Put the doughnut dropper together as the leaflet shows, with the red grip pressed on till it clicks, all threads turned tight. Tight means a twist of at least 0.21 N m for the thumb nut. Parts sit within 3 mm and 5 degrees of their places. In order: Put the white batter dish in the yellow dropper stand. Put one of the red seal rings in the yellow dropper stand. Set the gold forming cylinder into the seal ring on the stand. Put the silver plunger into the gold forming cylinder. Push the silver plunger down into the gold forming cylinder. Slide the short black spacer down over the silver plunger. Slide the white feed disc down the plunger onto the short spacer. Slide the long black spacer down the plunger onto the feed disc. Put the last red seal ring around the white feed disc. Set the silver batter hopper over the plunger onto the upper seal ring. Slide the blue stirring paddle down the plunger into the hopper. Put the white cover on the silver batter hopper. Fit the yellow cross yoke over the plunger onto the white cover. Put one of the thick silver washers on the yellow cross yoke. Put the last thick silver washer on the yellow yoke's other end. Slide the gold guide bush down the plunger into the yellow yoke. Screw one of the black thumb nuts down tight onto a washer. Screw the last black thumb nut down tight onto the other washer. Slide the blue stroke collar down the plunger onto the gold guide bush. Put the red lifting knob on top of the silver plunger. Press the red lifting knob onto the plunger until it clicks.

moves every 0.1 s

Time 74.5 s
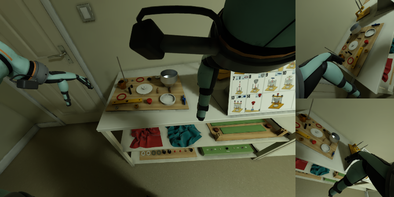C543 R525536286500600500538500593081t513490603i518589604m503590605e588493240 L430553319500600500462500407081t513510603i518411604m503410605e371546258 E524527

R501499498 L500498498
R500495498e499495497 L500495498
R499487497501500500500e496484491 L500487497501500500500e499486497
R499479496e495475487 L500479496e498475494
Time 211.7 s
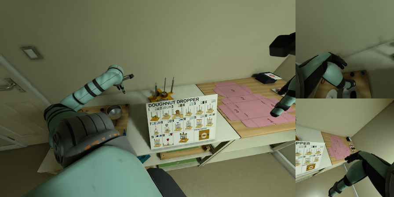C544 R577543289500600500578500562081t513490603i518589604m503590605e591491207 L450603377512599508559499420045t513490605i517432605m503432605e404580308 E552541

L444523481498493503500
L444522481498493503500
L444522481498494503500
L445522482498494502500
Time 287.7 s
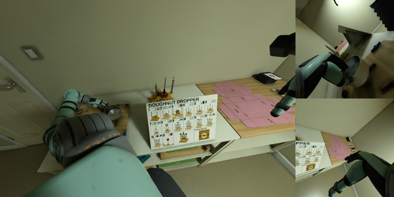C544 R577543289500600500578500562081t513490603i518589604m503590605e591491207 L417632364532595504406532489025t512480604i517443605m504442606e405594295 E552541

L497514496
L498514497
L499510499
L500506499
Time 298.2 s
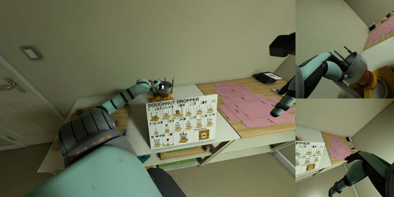C544 R577543289500600500578500562081t513490603i518589604m503590605e591491207 L519615398531589534445546430000t513469605i519457606m504454605e433599325 E552541

L500498498t501493498i499504499m500502499
Lt501500500i500501500m500501500
Lt500501500i500499500m500499500
Lt500501500i500498501m500498500
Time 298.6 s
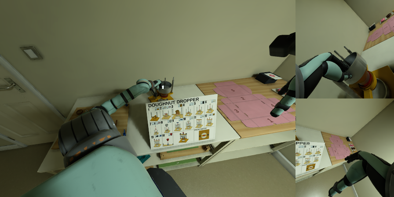C544 R577543289500600500578500562081t513490603i518589604m503590605e591491207 L519615398531589534445546430003t513471605i519456606m503453606e433599325 E552541

Lt500502499i500498500m500497499
Lt500502500i500497500m500497500
Lt500508499i500489499m500492500
Lt500512500i500484498m500488500
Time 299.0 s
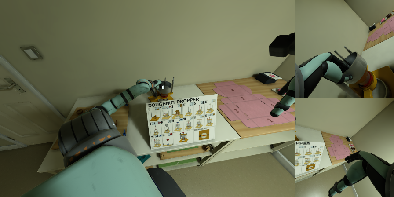C544 R577543289500600500578500562081t513490603i518589604m503590605e591491207 L519615398531589534445546430013t513475605i519451607m503448605e433599325 E552541

Lt500509500i499483498m500490500
Li499491499
Lt500501500
hold
Li500501501
hold
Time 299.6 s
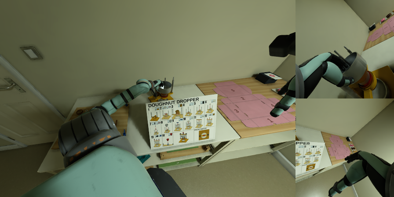C544 R577543289500600500578500562081t513490603i518589604m503590605e591491207 L519615398531589534445546430030t513482605i518439605m503440606e433599325 E552541

L500492499i500501500
L500480498
L496472494499501501500
L490470487498505503500
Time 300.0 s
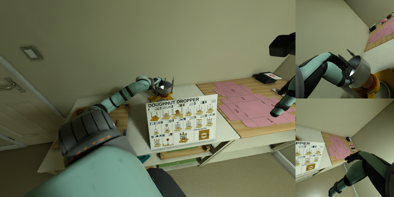C544 R577543289500600500578500562081t513490603i518589604m503590605e591491207 L518608397531589533445545430029t513482605i518440605m503440606e431596327 E552541

L483473479497509506500
L477477472495511507500
L473482468494513508500e467461494
L471489467493514509500e469464489
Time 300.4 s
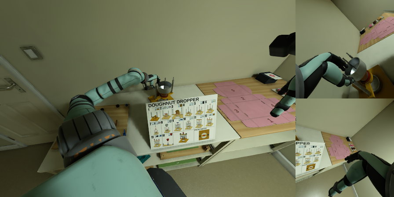C544 R577543289500600500578500562081t513490603i518589604m503590605e591491207 L509599386526594523430535438029t513482605i518440605m503440606e418579327 E552541

L469498466492514509500e473474484
L467507465492515509500
L466516466494514507500
L467524467497513506500
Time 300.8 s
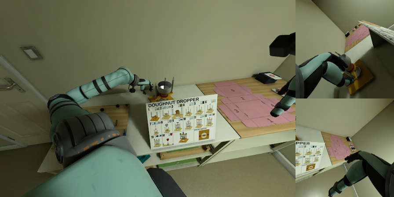C544 R577543289500600500578500562081t513490603i518589604m503590605e591491207 L495602371518598509415520451029t513482605i518440605m503440606e406573317 E552541

L468530468498512505500
L469533470498512504500
L470533471499511504500
L470534471499511505500
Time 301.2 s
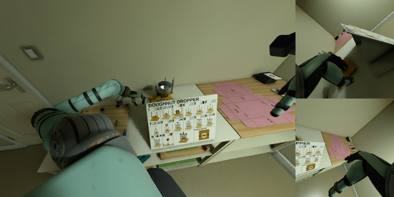C544 R577543289500600500578500562081t513490603i518589604m503590605e591491207 L482617357513599504406513467029t513482605i518440605m503440606e399578302 E552541

L470535470499511505500e492511467
L471534470499511504500e494511467
L471534471499511504500e495507470
L471534471499511505500e497505473
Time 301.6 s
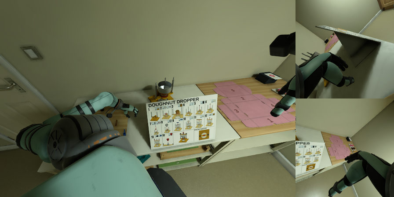C544 R577543289500600500578500562081t513490603i518589604m503590605e591491207 L468633345507600502402507483029t513482605i518440605m503440606e396582287 E552541

L473532472499511505500e498505475
L474530473499511505500
L479525476499509504500
L486517482
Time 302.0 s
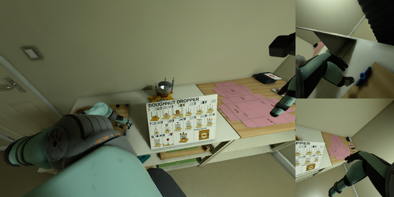C544 R577543289500600500578500562081t513490603i518589604m503590605e591491207 L457647333501600500400501499029t513482605i518440605m503440606e396584277 E552541

L492510488
L495505492
L498502495
hold
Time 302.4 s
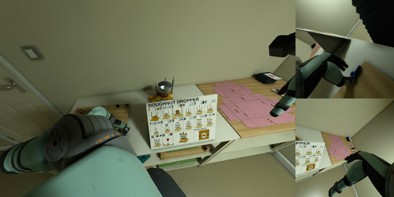C544 R577543289500600500578500562081t513490603i518589604m503590605e591491207 L455650329500600500400500500029t513482605i518440605m503440606e396585273 E552541

hold
L500498500501500500500
hold
hold
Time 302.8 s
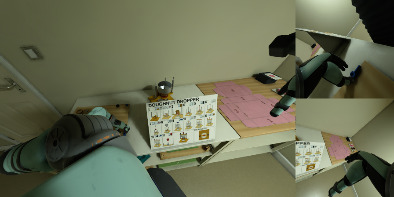C544 R577543289500600500578500562081t513490603i518589604m503590605e591491207 L454650329500600500400500500029t513482605i518440605m503440606e396585272 E552541

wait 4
L501499499
hold
hold
hold
Le505510495
Le513523488
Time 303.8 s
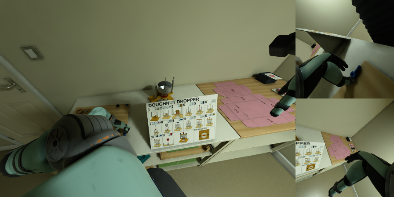C544 R577543289500600500578500562081t513490603i518589604m503590605e591491207 L455650329500600500400500500029t513482605i518440605m503440606e397587271 E552541

Le520532483
Le525534484
L501499500e527533486
Le523526491
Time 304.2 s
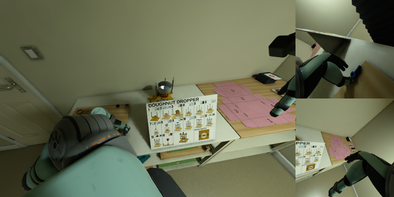C544 R577543290500600500578500562081t513490603i518589604m503590605e591491207 L455651330501600500400501500029t513482605i518440605m503440606e408601264 E552541

L500499499
hold
hold
L500505497499499501500
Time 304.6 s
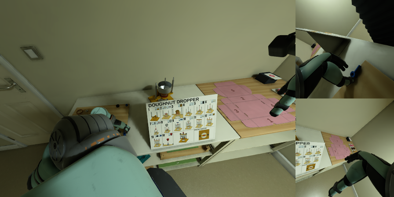C544 R577543290500600500578500562081t513490603i518589604m503590605e591491207 L454651329500600500400500500029t513482605i518440605m503440606e410604263 E552541

L499512496
L499512497499499501500
L500509498
L500506499
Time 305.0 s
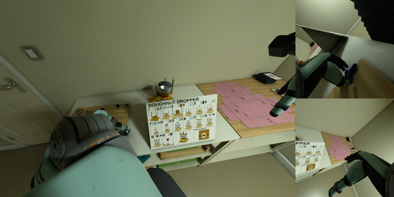C544 R577543290500600500578500562081t513490603i518589604m503590605e591491207 L454656329499600499400499498029t513482605i518440605m503440606e412606263 E552541

L500503499
Le504504498
hold
hold
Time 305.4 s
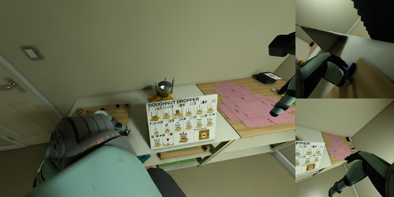C544 R577543290500600500578500562081t513490603i518589604m503590605e591491207 L454657329499600499400499498029t513482605i518440605m503440606e413607262 E552541

hold
Lt500493500i500505500m500506500
Lt500488500i500511500m500511500
Lt500496499i500502500m500502499
Lt500492498i500505499m500503499
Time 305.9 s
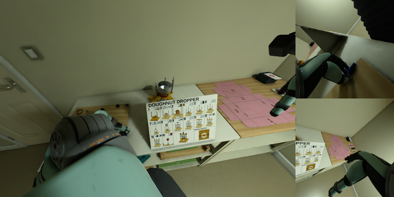C544 R577543290500600500578500562081t513490603i518589604m503590605e591491207 L454657329499600499400499498016t513474604i518446605m503446605e413607262 E552541

Lt500496500i500504500m500504500
Lt500498500i500502500m500502500
Lt500495499i500503499m500502499
Lt501493497i500503498
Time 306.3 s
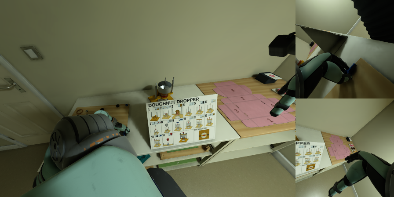C544 R577543290500600500578500562081t513490603i518589604m503590605e591491207 L454657329499600499400499498012t513472604i518449605m503447605e413607262 E552541

Lt501492498i499505499m500504499
Lt500493498
hold
hold
hold
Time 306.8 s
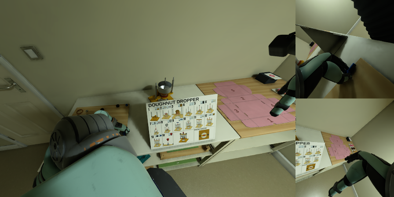C544 R577543290500600500578500562081t513490603i518589604m503590605e591491207 L454657329499600499400499498010t513471604i517450605m503447605e413607262 E552541

L503489501500495500500i500503499
L507479505500490500500
L510473512500486500500
L514469520501483500500
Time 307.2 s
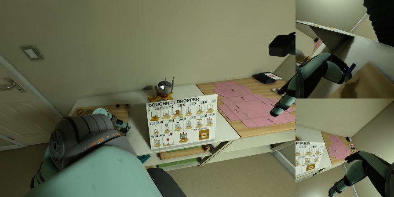C544 R577543290500600500578500562081t513490603i518589604m503590605e591491207 L457650332499600498401499485010t513471604i518450605m503447606e412605263 E552541

L517467527501482500500e499501520
L519466531500482500500e500503528
L520466534500482500500
L521466535500481499500
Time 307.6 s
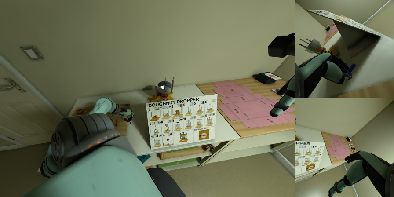C544 R577543290500600500578500562081t513490603i518589604m503590605e591491207 L465636346499600498409498458010t513471604i518450605m503447606e411606276 E552541

L521465535501481499500
L520465535501482500500e505494545
L521465535501482500500e508492547
L522465535500481500500e509487549
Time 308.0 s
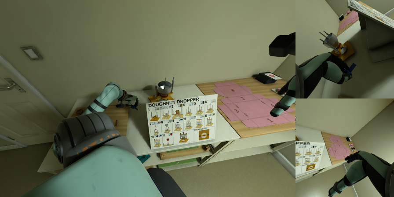C544 R577543289500600500578500562081t513490603i518589604m503590605e591491207 L474621362499600498424498435010t513471604i518450605m503447606e412602296 E552541

L523467533500481500500e512483549
L526469533501481499500e515481547
L528471530501481499500e519480545
L529474526501482500500e522479542
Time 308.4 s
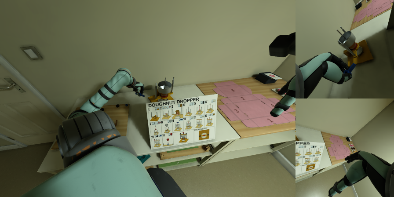C544 R577543289500600500578500562081t513490603i518589604m503590605e591491207 L485607377500600498446498416010t513471604i518450605m503447606e418593318 E552541

L532477524501482500500e526478540
L535479523501481499500e530477539
L536481523501481499500e535478536
L536482522501482500500e540480532
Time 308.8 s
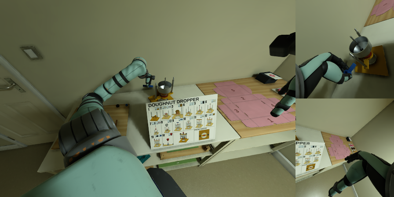C544 R577543289500600500578500562081t513490603i518589604m503590605e591491207 L500598389500600499472499404010t513471604i518450605m503447606e431582336 E552541

L536481521501482500500e544483528
L536482520500482499500
L533486518500482499500
L529489516501482500500
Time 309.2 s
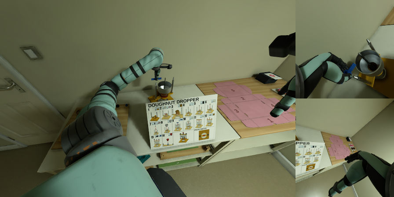C544 R577543289500600500578500562081t513490603i518589604m503590605e591491207 L514591399501600499501499400010t513471604i518450605m503447606e451575347 E552541

L527493513501483500500t499494498m501505498
L524497511500485500500
L517500506500488500500
L510502501501492500500
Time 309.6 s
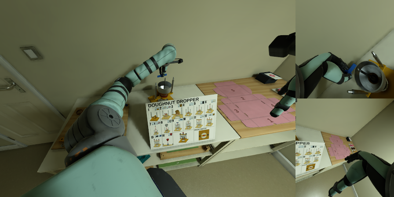C544 R576543289500600500578500562081t513490603i518589604m503590605e590491206 L524590405500600499524499403010t512471604i518450605m504448605e467573350 E552541

L504502499501496500500
L502501499500498500500
L501500498500499500500
hold
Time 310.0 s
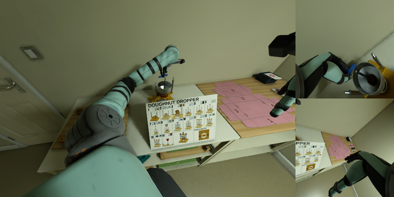C544 R576543289500600500578500562081t513490603i518589604m503590605e590491207 L525591405500600500529500404010t512471604i518450605m504448605e470573350 E552541

hold
hold
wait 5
L499497498t501493498
L499497497
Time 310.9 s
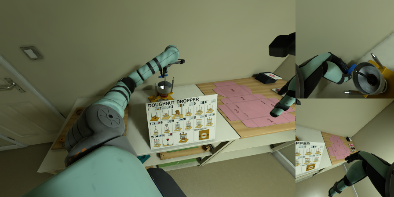C544 R576543289500600500578500562081t513490603i518589604m503590605e590491207 L525591405500600500529500404010t512471604i518450605m504448605e470573350 E552541

hold
hold
hold
hold
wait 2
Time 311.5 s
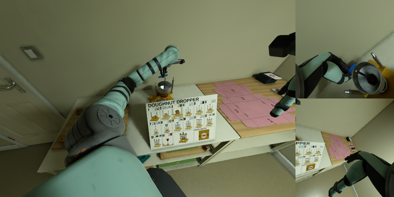C544 R576543289500600500578500562081t513490603i518589604m503590605e590491207 L525591405500600500529500404010t513472604i518450605m504448605e469573350 E552541

L506500501501498501500
L512503503502496501500
L511503503503497501500
L507501501
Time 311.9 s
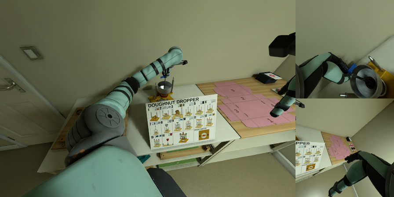C544 R576543289500600500578500562081t513490603i518589604m503590605e590491206 L529593407499600503532503405010t513472604i518450605m504448605e474573349 E552541

L502501499501499500500
L499501498
L499502498
L500502499
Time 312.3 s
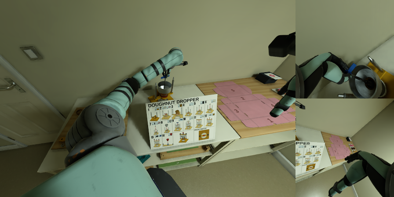C544 R576543289500600500578500562081t513490603i518589604m503590605e590491207 L529594407499600503533503406010t513471604i518450605m504448605e475574349 E552541

L500502498
L500503498
hold
hold
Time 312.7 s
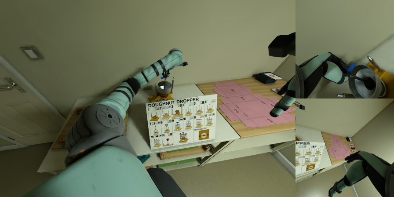C544 R576543289500600500578500562081t513490603i518589604m503590605e590491207 L530595407499600503533503406009t513471604i518450605m504447605e475574349 E552541

hold
L500494498
L499487498501500501500
L496488496504500502500
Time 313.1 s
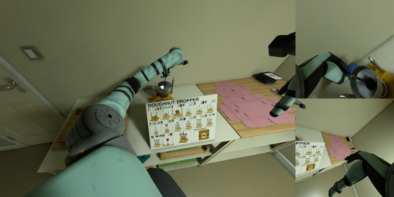C544 R576543289500600500578500562081t513490603i518589604m503590605e590491207 L529592407498600504533505406009t513471604i518451605m504447605e475574349 E552541

L493493492506500504500
L492497491507500505500
L493498493506500504500
L495498495504500503500
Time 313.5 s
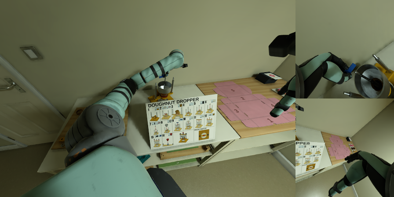C544 R576543289500600500578500562081t513490603i518589604m503590605e590491207 L526591405492599514532516407009t513471604i518451605m504447605e472575349 E552541

L497498497503500502500
hold
hold
hold
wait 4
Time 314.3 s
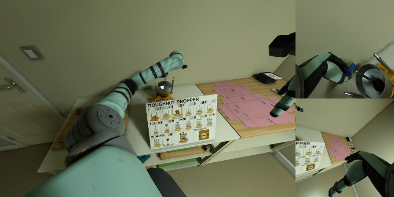C544 R576543289500600500578500562081t513490603i518589604m503590605e590491207 L526591405490598515532518407009t513471604i518451605m504447605e471575349 E552541

L506500500502498502500
L512503503503497503500
L512502503503498503500
L507501501502499502500
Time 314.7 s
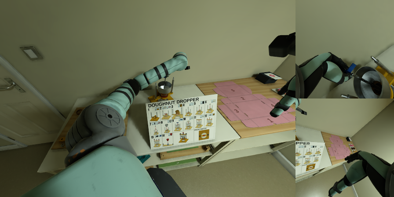C544 R576543289500600500578500562081t513490603i518589604m503590605e590491207 L529593406486597518534522409009t513471604i518451605m504447605e476575349 E552541

L502501499t499495499i500501500
L500501498
L500502498
L500502498t500493498i500502499m500506497
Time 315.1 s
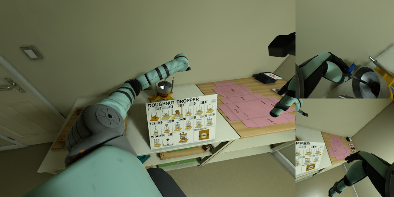C544 R576543289500600500578500562081t513490603i518589604m503590605e590491207 L530594406486597519534522409010t513471604i518450605m504448605e477576349 E552541

L500502498
L500502498
hold
Lt499494498i500501500m500505499
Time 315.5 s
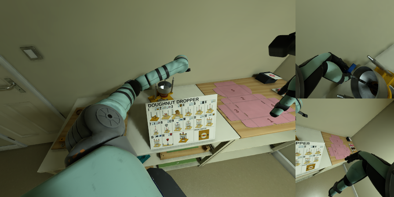C544 R576543289500600500578500562081t513490603i518589604m503590605e590491207 L530596406486597519534523409009t513471604i518451605m503448605e477576348 E552541

Lt499495499i500500501m500504499
hold
Li500501500
hold
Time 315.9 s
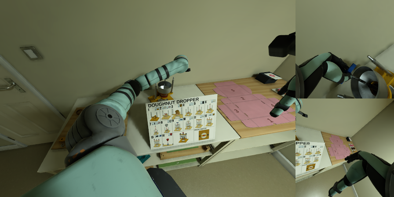C544 R576543289500600500578500562081t513490603i518589604m503590605e590491207 L530596406486597519534523409010t513471605i518450606m503448605e477576348 E552541

L499501498501501496500
L498504498503502492500
L497507498505502489500
L497510497505503486500
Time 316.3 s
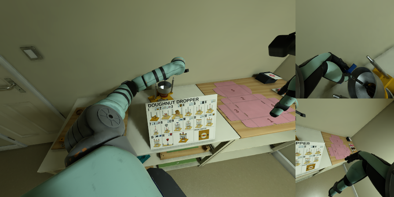C544 R576543289500600500578500562081t513490603i518589604m503590605e590491207 L530598406496597523535523409009t513471605i518451605m503448605e471578348 E552541

L497511497505504485500
L497510498506504485500
L497513498505503487500
L498518497504503489500t499494498
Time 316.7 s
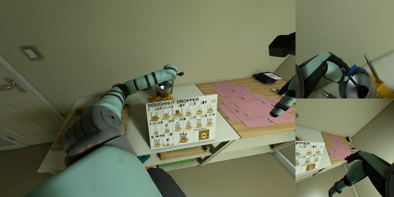C544 R576543289500600500578500562081t513490603i518589604m503590605e591491207 L530604406519593530535523409009t513471605i518450605m503448605e460581346 E552541

L499525498t499495498e489507496
L499530499501500498500e497508496
L500524499t499494498i500502499m501505498
L500516498t499495498i500501499
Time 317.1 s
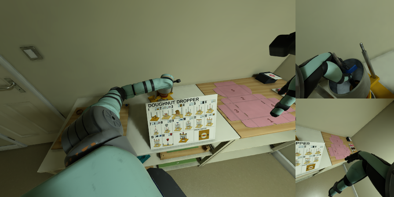C544 R576543289500600500578500562081t513490603i518589604m503590605e591491207 L530616406525591532535523409009t513471604i518451605m503448605e457584344 E552541

L499510498t499495499
L500505498
hold
hold
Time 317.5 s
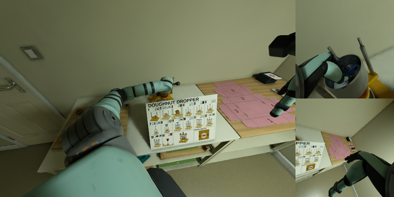C544 R576543289500600500578500562081t513490603i518589604m503590605e591491207 L530619406525591532535523409010t513471604i518450605m504448605e457586344 E552541

hold
Lt500498499m500502499
Lt500500499i500501500m500501500
Lt500501500i500499500m500499500
Lt500502500i500498500m500498500
Lt500502500i500497500m500498500
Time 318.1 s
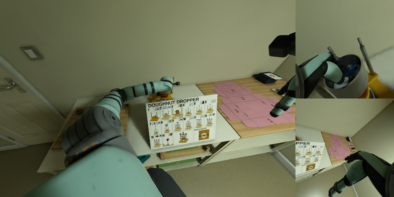C544 R576543289500600500578500562081t513490603i518589604m503590605e591491207 L530619406525591532535523409012t513473604i518449605m503446605e457586344 E552541

Lt500503500i500496500m500497500
Lt500506500i500494500m500495500
Lm500497500
Li499497500m500499500
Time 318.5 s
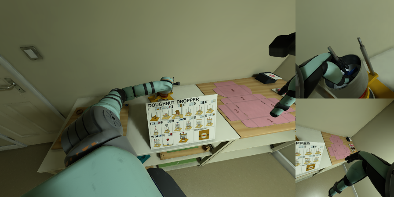C544 R576543289500600500578500562081t513490603i518589604m503590605e591491207 L530619406525591532535523409022t513478604i518443605m503442605e457586344 E552541

hold
hold
hold
L500492499
L500482499
